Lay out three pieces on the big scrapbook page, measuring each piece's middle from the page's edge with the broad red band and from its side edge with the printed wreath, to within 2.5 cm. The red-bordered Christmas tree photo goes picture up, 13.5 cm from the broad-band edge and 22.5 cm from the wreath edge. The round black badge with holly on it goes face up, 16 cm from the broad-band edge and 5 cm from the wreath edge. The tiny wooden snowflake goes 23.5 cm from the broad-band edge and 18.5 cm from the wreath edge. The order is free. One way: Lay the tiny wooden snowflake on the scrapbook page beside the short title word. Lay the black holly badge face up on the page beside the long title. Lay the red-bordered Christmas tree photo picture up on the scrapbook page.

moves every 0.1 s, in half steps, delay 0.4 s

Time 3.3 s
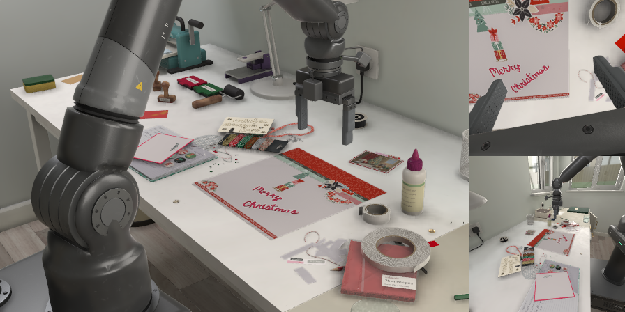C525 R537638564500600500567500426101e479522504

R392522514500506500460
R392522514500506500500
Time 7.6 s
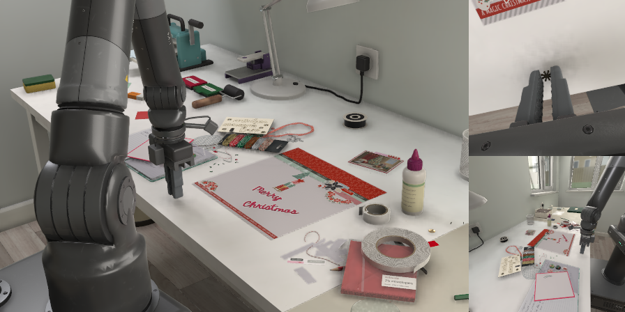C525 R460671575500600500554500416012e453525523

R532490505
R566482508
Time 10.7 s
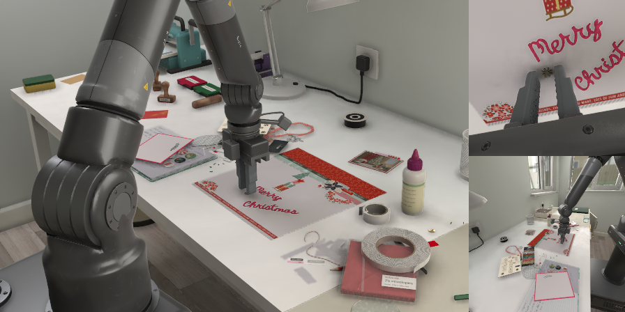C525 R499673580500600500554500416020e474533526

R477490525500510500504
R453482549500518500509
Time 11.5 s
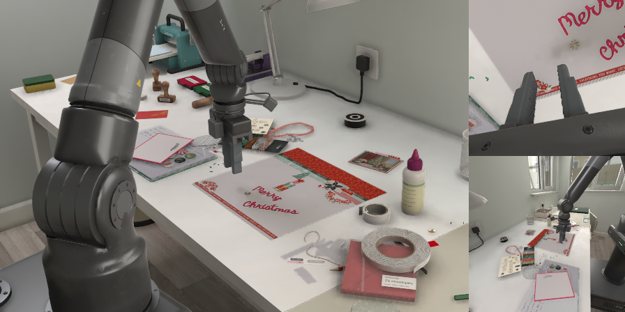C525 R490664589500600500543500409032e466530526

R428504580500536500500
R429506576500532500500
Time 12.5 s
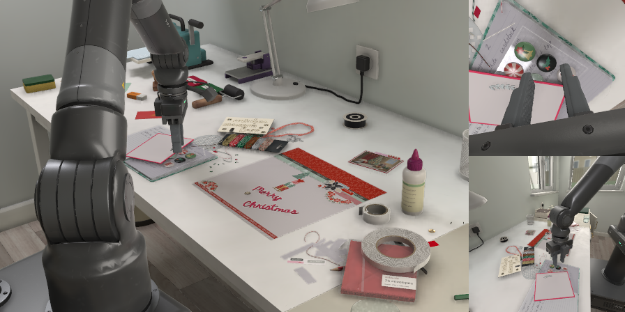C525 R459666622500600500495500400033e445543545

R499532502
R498538501
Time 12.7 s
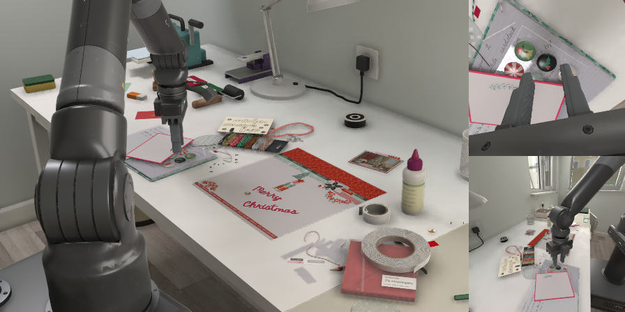C525 R459666622500600500494500400033e445544545

R500526500
R500518500
R500514500
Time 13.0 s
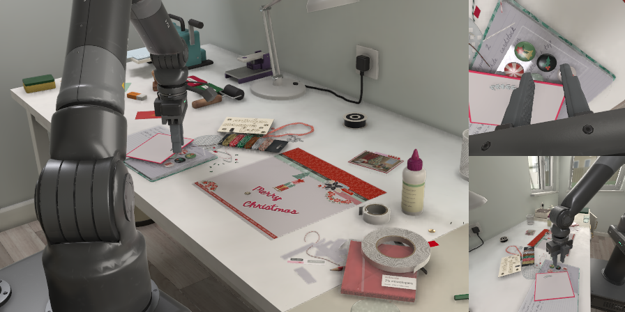C525 R459667622500600500494500400033e445544545

R498508499
hold
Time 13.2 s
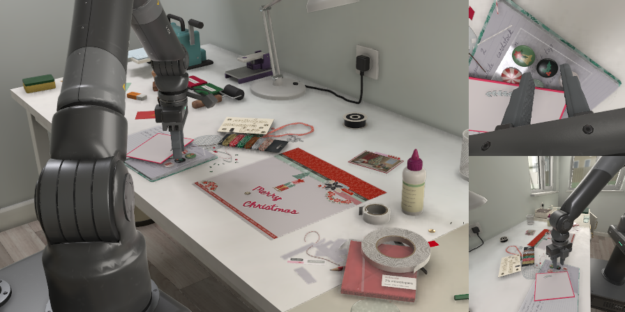C525 R459671622500600500494500400033e445546547

hold
R500500500500500500497
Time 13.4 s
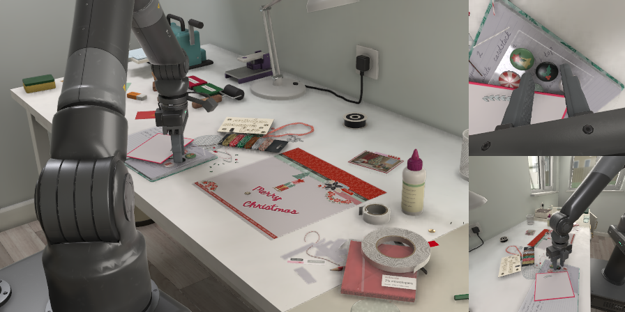C525 R459673622500600500494500400033e445547548

R500500500500500500489
hold
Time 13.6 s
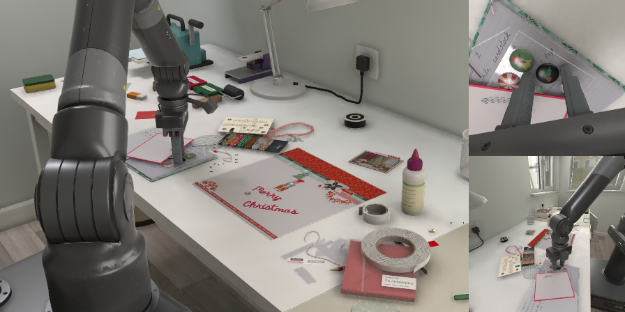C525 R459674622500600500494500400033e445547548

hold
hold
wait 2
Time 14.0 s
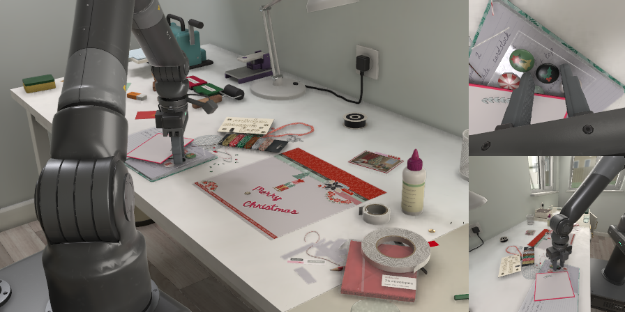C525 R459674622500600500494500400033e445547548

R500496500
R500492500
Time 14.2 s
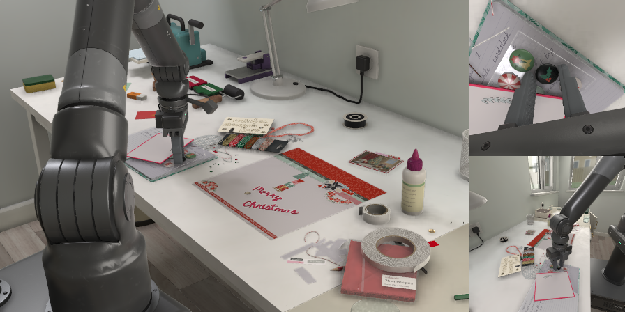C525 R459674622500600500494500400024e445547548

R500484500
R501468498
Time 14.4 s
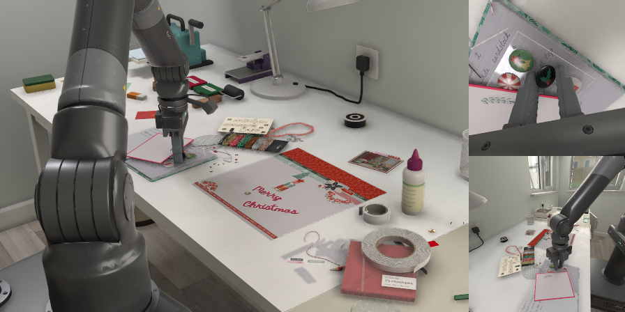C525 R459674622500600500494500400022e445547548

R501458498
R500468500
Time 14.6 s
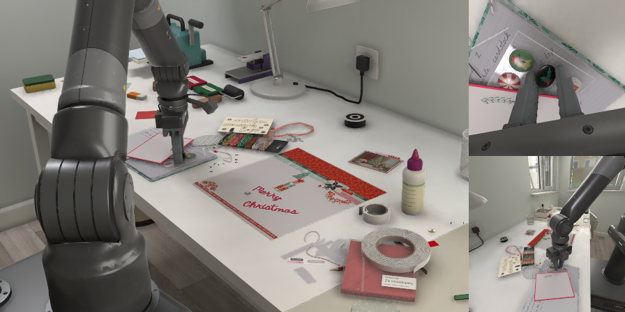C525 R459674622500600500494500400022e445547548

hold
R500498500
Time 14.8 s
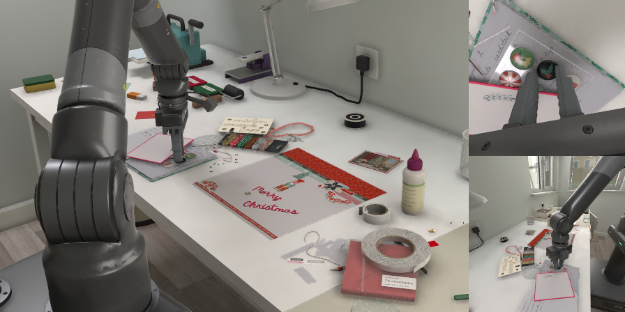C525 R459672622500600500494500400022e445547548

hold
hold
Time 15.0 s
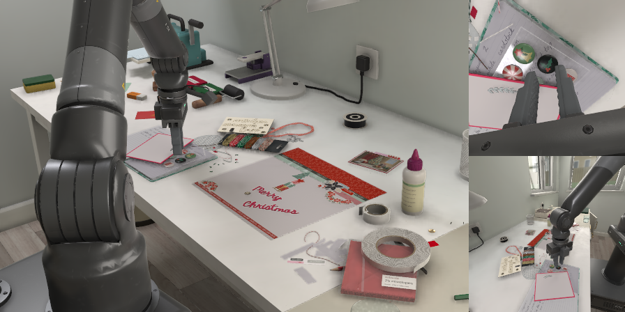C525 R459667622500600500494500400022e445544546

R501506498500500500512
R499514498
R499520498
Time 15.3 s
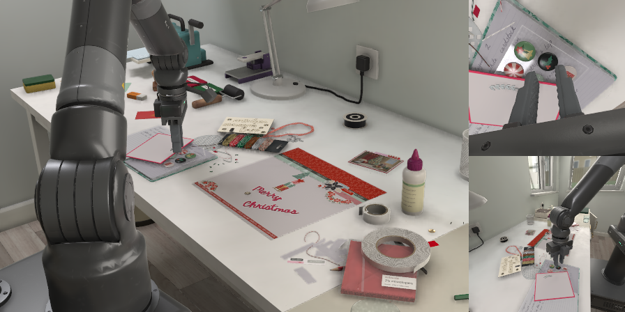C525 R459667622500600500494500400022e445544545

R500520500
R500520500
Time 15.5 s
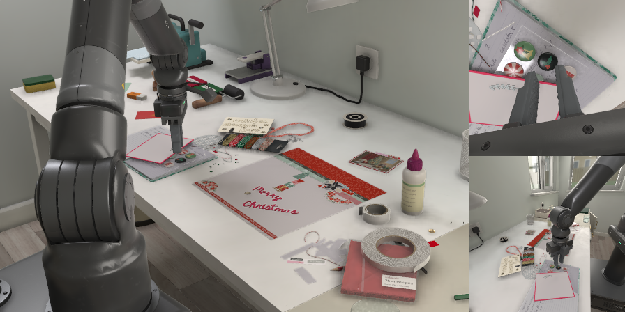C525 R459667622500600500494500400022e445544545

R500520500
R500520500
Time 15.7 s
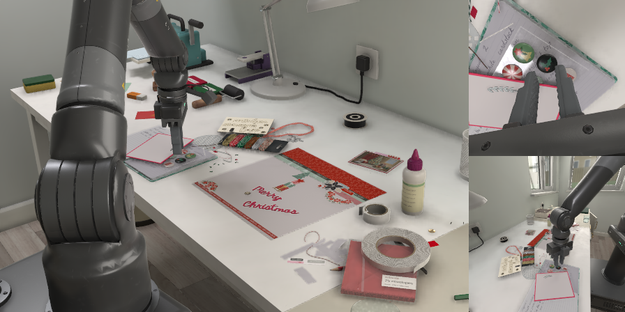C525 R459668622500600500494500400023e445544545

R500518500
R500510500
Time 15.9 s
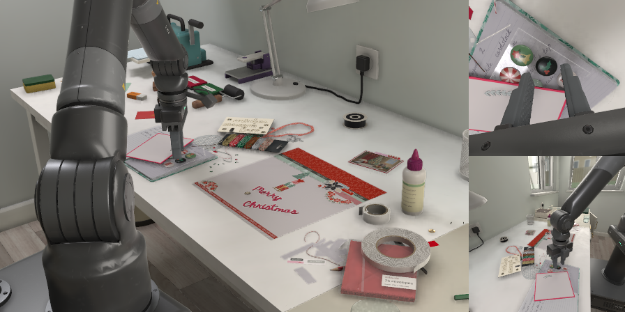C525 R459670622500600500494500400034e445545546

hold
R500502500
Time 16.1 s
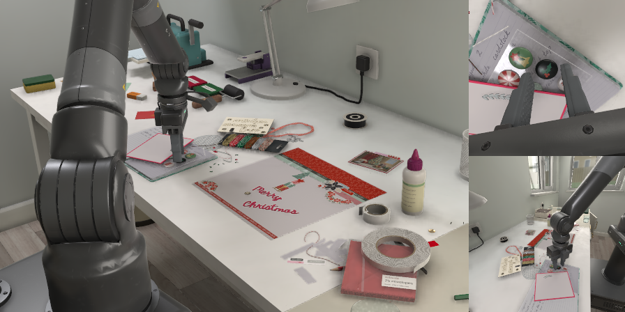C525 R459672622500600500494500400034e445546547

hold
hold
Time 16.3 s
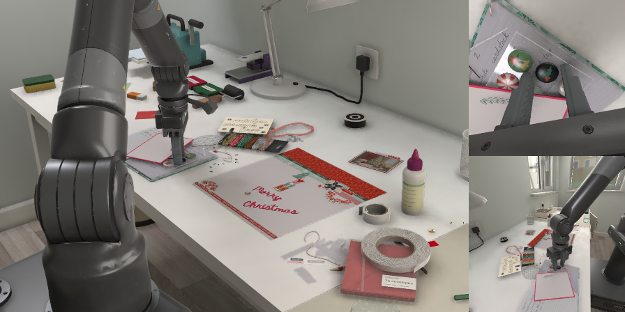C525 R459674622500600500494500400034e445547548

R500502500500500500496
hold
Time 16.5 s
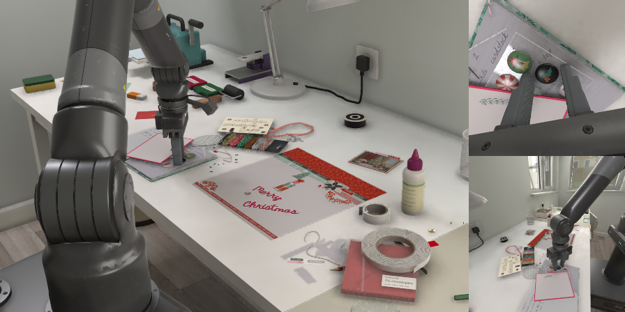C525 R459674622500600500494500400034e445547548

R500500500
hold
R500500500500500500492
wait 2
